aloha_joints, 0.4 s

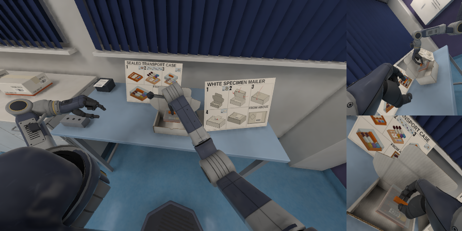R joints -36 61 -17 56 -6 -85 36, 557 186 133, 0 0 -100, 98 21 0, 8, tips 16 34 124, 24 57 126, 7 57 125, -10 43 56, -22 42 51. L joints 87 50 -25 70 105 -110 -68, 363 491 206, 44 -45 -78, -55 56 -62, 23, tips 15 -20 124, 15 -73 125, 6 -43 74, -10 -41 66, -21 -39 60. Torso joints 587. Base. Head 19 46. Camera 109 30 598, 65 22 -73, 33 -94 0
[1.516, 0.881, -0.441, 1.217, 1.830, -1.927, -1.184, 0.24, 0.015, -0.020, 0.124, 0.015, -0.073, 0.125, 0.006, -0.043, 0.074, -0.010, -0.041, 0.066, -0.021, -0.039, 0.060, -0.632, 1.068, -0.300, 0.980, -0.113, -1.492, 0.622, 0.09, 0.016, 0.034, 0.124, 0.024, 0.057, 0.126, 0.007, 0.057, 0.125, -0.010, 0.043, 0.056, -0.022, 0.042, 0.051, 0.587, 0.000, 0.000, 0.000, 0.334, 0.809]

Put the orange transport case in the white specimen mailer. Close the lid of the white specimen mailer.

[1.516, 0.881, -0.441, 1.217, 1.830, -1.928, -1.184, 0.24, 0.015, -0.020, 0.124, 0.015, -0.073, 0.125, 0.006, -0.044, 0.074, -0.010, -0.041, 0.067, -0.021, -0.039, 0.059, -0.627, 1.005, -0.302, 0.955, -0.116, -1.402, 0.637, 0.00, 0.018, 0.061, 0.113, 0.021, 0.044, 0.121, 0.006, 0.044, 0.119, -0.010, 0.043, 0.056, -0.022, 0.042, 0.051, 0.587, 0.000, 0.000, 0.000, 0.335, 0.810]
